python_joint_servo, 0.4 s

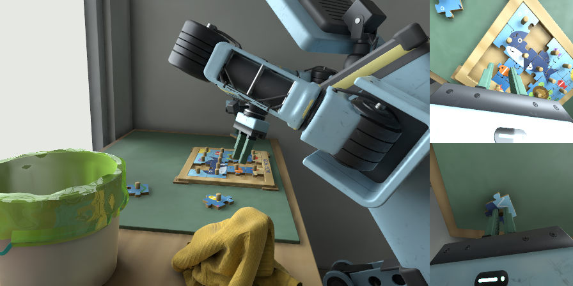R joints 137 36 -98 76 98 -89 80, 634 -254 59, 0 -1 -100, 66 76 0, 11. L joints 152 17 -106 118 99 -87 -26, 432 76 69, 16 24 -96, 84 -54 1, 33. Torso joints 230. Base. Camera -9 836 348, 55 -79 -26, -81 -58 4
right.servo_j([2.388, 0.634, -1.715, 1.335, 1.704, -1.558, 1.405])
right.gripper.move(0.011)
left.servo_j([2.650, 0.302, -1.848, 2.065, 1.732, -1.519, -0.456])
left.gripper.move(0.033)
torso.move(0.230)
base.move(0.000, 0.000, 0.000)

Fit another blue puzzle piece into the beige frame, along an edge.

right.servo_j([2.414, 0.546, -1.699, 1.385, 1.731, -1.575, 1.625])
right.gripper.move(0.000)
left.servo_j([2.680, 0.490, -1.987, 1.992, 1.691, -1.600, -0.437])
torso.move(0.231)
